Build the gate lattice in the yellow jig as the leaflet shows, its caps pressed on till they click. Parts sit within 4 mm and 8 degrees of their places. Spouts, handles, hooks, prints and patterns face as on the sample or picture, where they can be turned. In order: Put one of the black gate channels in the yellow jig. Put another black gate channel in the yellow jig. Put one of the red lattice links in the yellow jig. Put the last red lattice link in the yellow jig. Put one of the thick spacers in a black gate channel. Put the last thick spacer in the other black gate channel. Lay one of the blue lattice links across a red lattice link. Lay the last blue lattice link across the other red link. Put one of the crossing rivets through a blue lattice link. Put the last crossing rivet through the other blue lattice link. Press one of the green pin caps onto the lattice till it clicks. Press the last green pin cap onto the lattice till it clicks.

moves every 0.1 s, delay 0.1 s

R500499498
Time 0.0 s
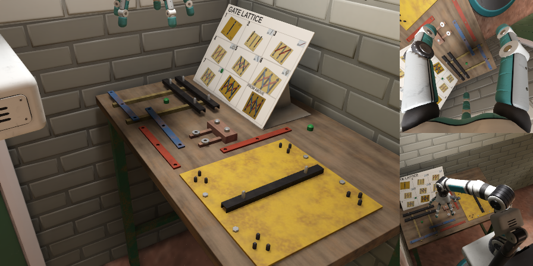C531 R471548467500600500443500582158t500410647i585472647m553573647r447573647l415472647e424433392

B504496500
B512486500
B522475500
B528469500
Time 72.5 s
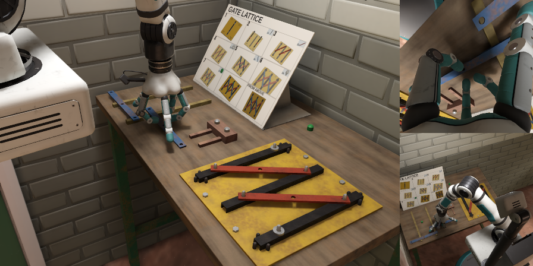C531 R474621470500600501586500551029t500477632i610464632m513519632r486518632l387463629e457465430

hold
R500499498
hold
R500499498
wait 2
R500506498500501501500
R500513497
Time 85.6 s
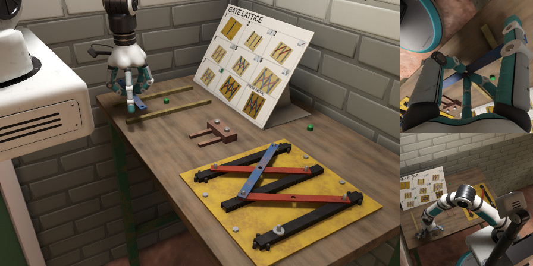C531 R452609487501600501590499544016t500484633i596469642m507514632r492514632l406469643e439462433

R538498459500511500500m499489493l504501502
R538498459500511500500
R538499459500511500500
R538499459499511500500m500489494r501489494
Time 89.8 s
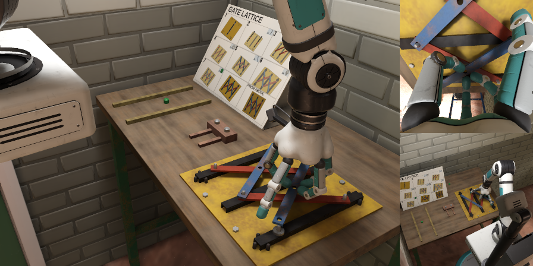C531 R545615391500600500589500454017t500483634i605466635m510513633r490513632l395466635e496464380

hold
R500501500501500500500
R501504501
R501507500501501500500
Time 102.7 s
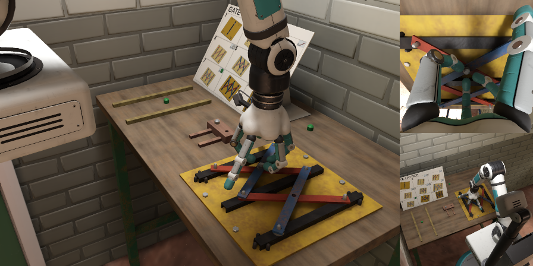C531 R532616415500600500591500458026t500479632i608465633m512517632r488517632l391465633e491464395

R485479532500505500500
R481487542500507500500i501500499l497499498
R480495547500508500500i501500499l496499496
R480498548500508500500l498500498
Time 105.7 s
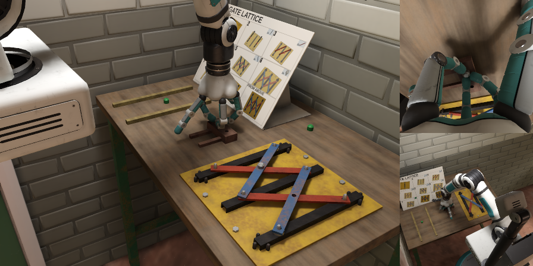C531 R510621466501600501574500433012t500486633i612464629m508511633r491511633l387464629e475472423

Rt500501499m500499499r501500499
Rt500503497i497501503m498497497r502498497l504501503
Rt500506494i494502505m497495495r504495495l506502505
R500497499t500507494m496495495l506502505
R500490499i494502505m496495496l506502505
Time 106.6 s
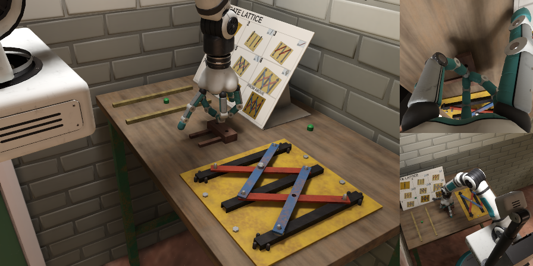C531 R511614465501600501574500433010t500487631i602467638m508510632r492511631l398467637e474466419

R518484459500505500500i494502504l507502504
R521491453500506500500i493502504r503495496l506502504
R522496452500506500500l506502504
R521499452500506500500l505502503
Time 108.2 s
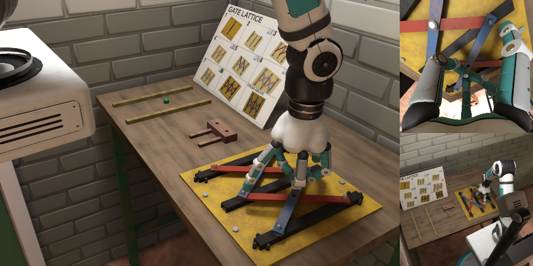C531 R545613391500600501550501413010t500487631i590471645m507510632r492511631l411471645e495462379

hold
hold
hold
hold
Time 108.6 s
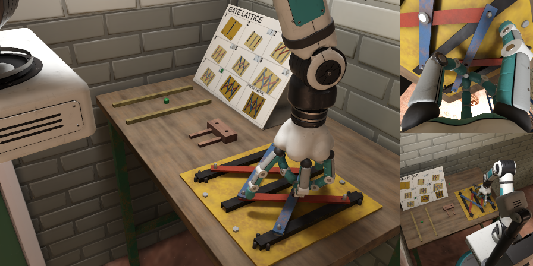C531 R545614390500600500550500413010t500487631i590471645m507510632r492511631l411471645e495463379

hold
R499500501
hold
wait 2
R499500500500501500500
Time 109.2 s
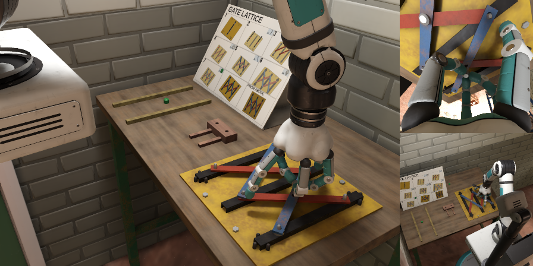C531 R545614391500600500550500413010t500487631i590471645m507510632r492511631l411471645e495463379

R499502500
R499505500
R499507499
R499507499
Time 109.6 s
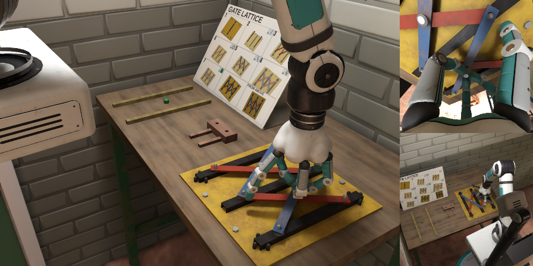C531 R545616391500600500549500413010t500487631i590471645m507510632r492511631l411471645e496464380

R500507499
R500506500
R499505500
hold
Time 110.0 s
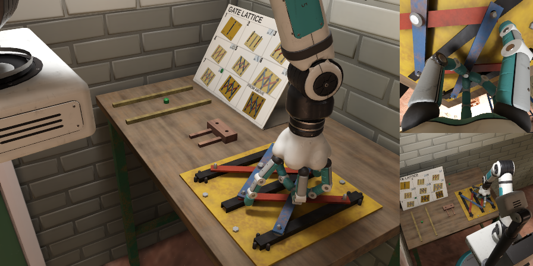C531 R545619391500600500549500413010t500487631i590471645m507510632r492511631l411471645e498466380

hold
R500499499
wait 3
R499500500t500503498m498498498r502497498
Rt500501500m500499500r500499500
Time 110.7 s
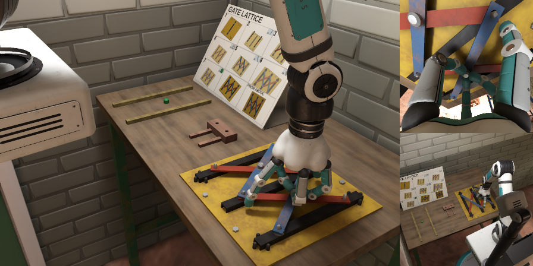C531 R545619391500600500549500413010t500487631i590471645m507510632r492511631l411471645e498467380

Rt500499500m500501500r500501500
Rm501501500r499501500
Rt500499499
Rt500499499m501501499r499501499
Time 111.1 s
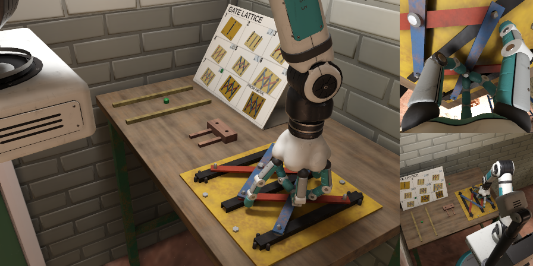C531 R545620391500600500549500413013t500485632i590471645m508511632r491512632l411471645e498467380

Rt500495499i502500499m503504499r497504499l498499499
Rt500494500i511496494m503504500r497504500l488496494
Rt500496501i516495490m503504501l487496492
R499496499t500498501m502503501r498502501l487496492
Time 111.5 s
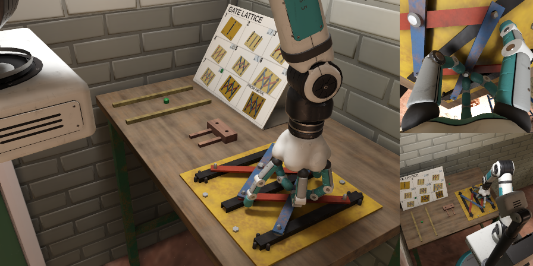C531 R545620391500600500549500413020t500481631i592470643m510514631r489515631l408470644e498467380

R499487500t500498501i512496492m502503501r498503501l488496491
R495479506500498500500i508497494l490496492
R487476520500493500500i507498495l492497493
R479479533500488500500i504499497l495498495
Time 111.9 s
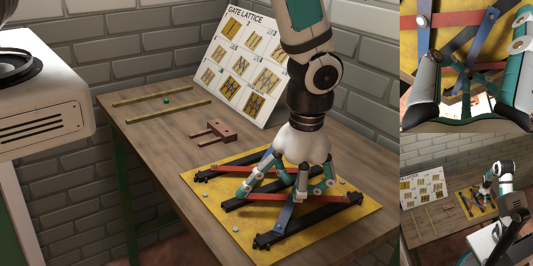C531 R545615392500600500550500413027t500478632i609465633m513517632r487518632l393465634e495463380

R474487541500485500500
R471495544500483500500
R471498546500482500500
R471499546500482500500
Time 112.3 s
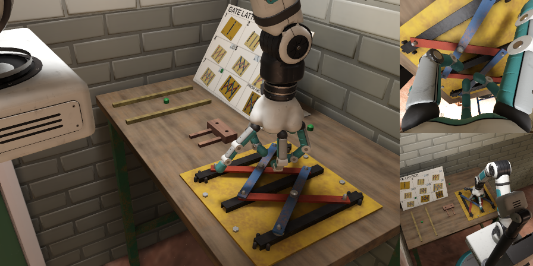C531 R533609411501600500570499428029t500478632i612464630m513518633r486518633l388463629e486457392

R470500545501482500500
R471499545501483501500
R472499545501483501500
R471499545501482500500
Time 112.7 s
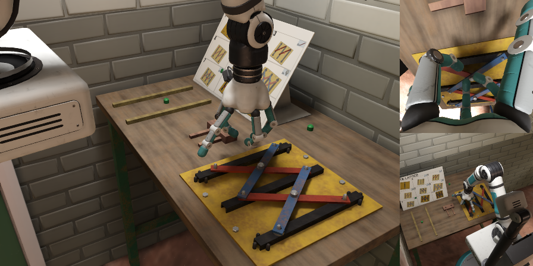C531 R522609429501600500585499447029t500478632i612464630m513518633r486518633l388463629e481457401

R471499545500482500500
R471499545500482500500
R472499545501482501500
R472499545501483501500
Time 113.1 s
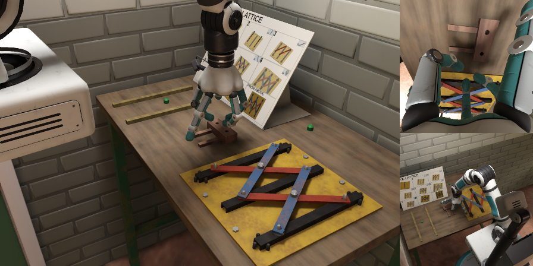C531 R509609449501600500596499471029t500478632i612464630m513518633r486518633l388463629e473458412

R472499545501483500500
R471499545501482500500
R471499545501482501500
R471499545500483501500
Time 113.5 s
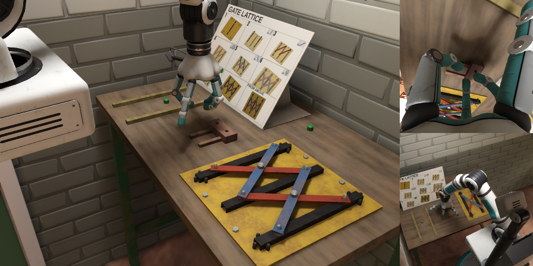C531 R497609470501600500600499498029t500478632i612464630m513518633r486518633l388463629e465461422

R472499545500483500500
R472499544501482500500
R471500544501482500500
R472503544501483500500
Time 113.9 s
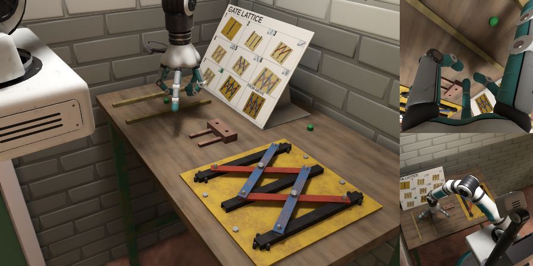C531 R483609492500600500596500528029t500478632i612464630m513518633r486518633l388463629e456469433

R474512541501483501500
R479520533501486501500
R488524518501493500500
R495521506501498500500
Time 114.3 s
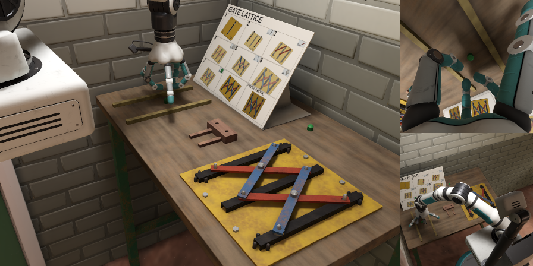C531 R473614508500600500588500547029t500478632i612464630m513518633r486518633l388463629e452478440

R499511500
hold
hold
hold
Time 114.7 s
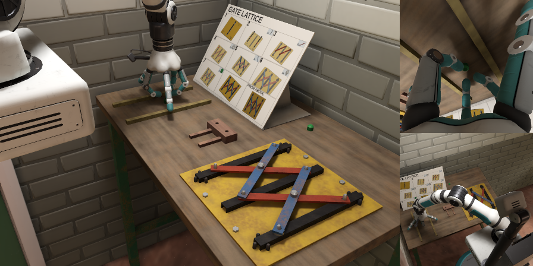C531 R472620510500600501587500549029t500478632i612464630m513518633r486518633l388463629e451483442

hold
hold
R501498498
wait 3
R500506498
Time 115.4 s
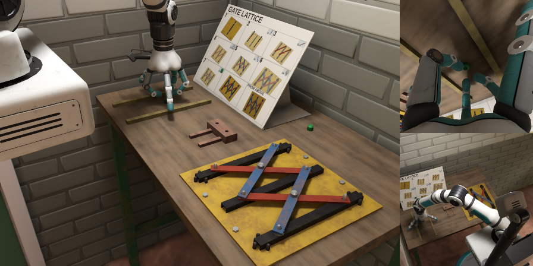C531 R472620509500600501587500549029t500478632i612464630m513518633r486518633l388463629e452482442

R500513497499499499500
R500513498
R499509499
R500504499
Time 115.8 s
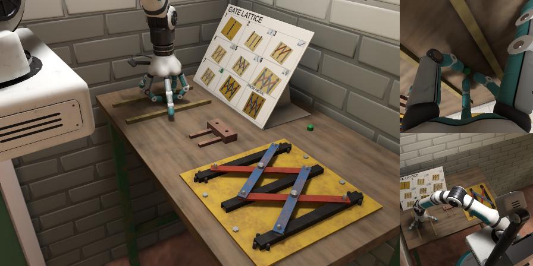C531 R472625509500600500587500550029t500478632i612464630m513518633r486518633l388463629e452486443

hold
hold
hold
Rt500503500m498497500r502497500
Rt500505500m497496500r503496500
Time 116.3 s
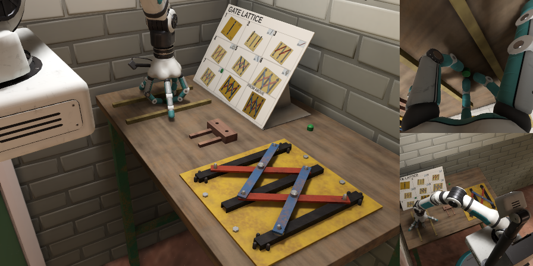C531 R472626509501600500587500550028t500478632i612464630m513518633r487518633l388463629e452487444

Rm497496500
Rt500504500m497496500r503496500
Rt500504500m497496500r503496500
Rt500504500m497496500r503496500
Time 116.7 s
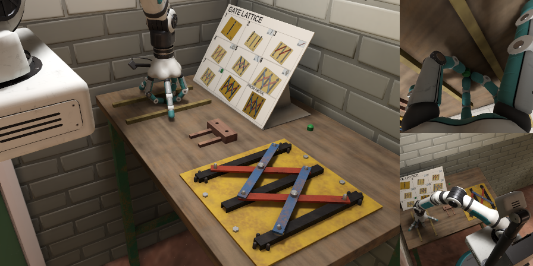C531 R472626509501600500587500550018t500483632i612464630m510513633r490514633l388463629e452487444

Rt500505500m497496500r503496500
Rt500500499m499499499r501499499
Rt500503497i499500501m498497497r502498497l500500501
Rt500505495i496501504m497495495r503496495l503501503
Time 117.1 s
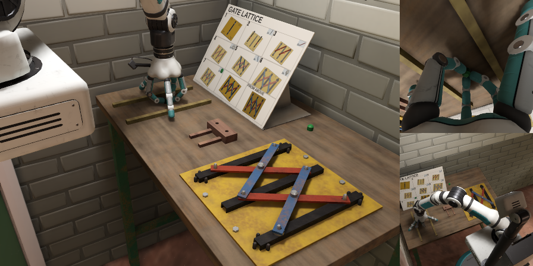C531 R472626509501600500587500550013t500485633i612464630m508512633r491512633l387463629e452487444

Rt500507495i494502505m496495495r504495495l506502505
Ri493502506r503496497l506502505
R500495498i494502505l506502505
R500488498i494502505l506502505
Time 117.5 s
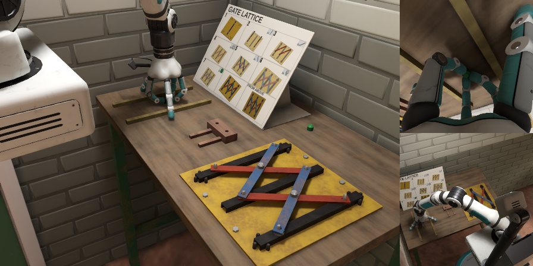C531 R472626509500600500587500550012t500486632i607465635m508511632r492511632l393465633e452487444

R502477496i494502505l506502505
R505466492i495502504m497495496l506502504
R514464482500496500500i497501502l506502504
R525472470500488500500l506502504
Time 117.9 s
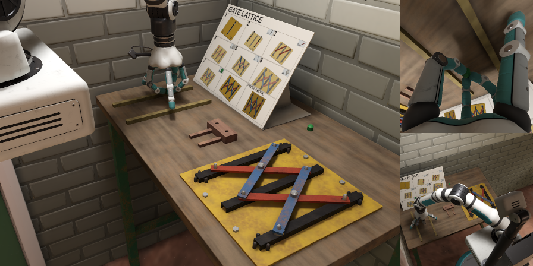C531 R474615507501600500586499550012t500486632i600467640m508511632r491511632l400467639e452479441

R533484461500483500500l507502504
R536493458499482500500l507502504
R536498457499482500500
R536499457500481500500l504502502
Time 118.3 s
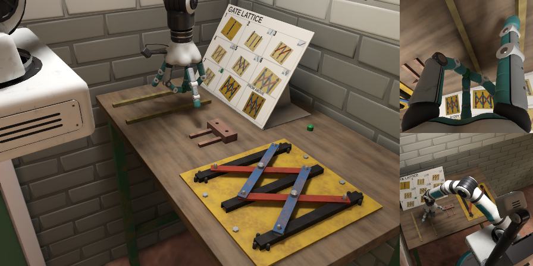C531 R488609490500600500572500570012t500486632i597469642m508511632r491511632l407469643e458469432

R536499456500481500500
R537499456500481500500
R537499457499481500500
R536499457499481499500
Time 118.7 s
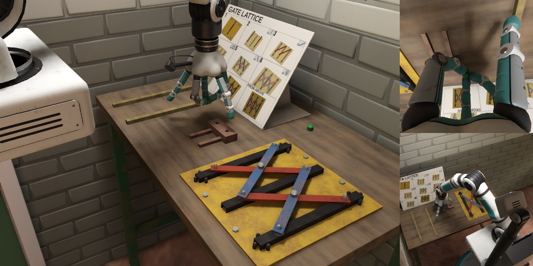C531 R507609470500600500546500589012t500486632i597469642m508511632r491511632l410471645e470464421

R536499457500482499500
R536499457500482500500
R537499457500481500500
R536499457500481499500
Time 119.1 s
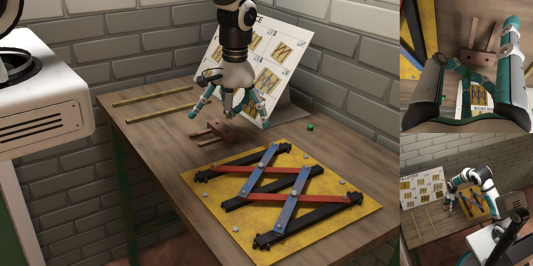C531 R523609451500600501519500598012t500486632i597469642m508511632r491511632l410471645e479463411

R536499457500481499500
R536499457499481499500
R536499456499481500500
R537499457500482500500
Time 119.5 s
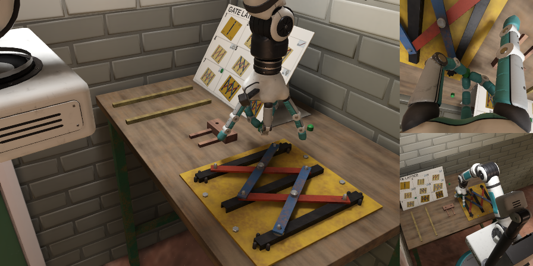C531 R539609433500600500491500600012t500486632i597469642m508511632r491511632l410471645e488464401

R536500457500482500500
R536503458500481499500
R529508464500484499500
R520513476499489499500
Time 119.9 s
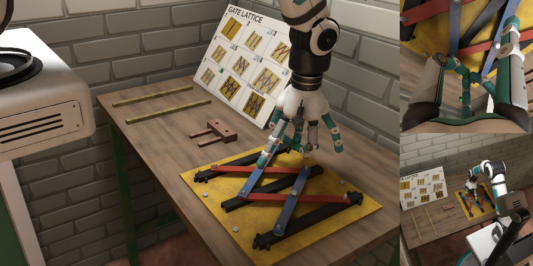C531 R554611416500600501465499594012t500486632i597469642m508511632r492511632l410471645e495468391

R510513487499494499500
R503506495
hold
R499498500500500500500
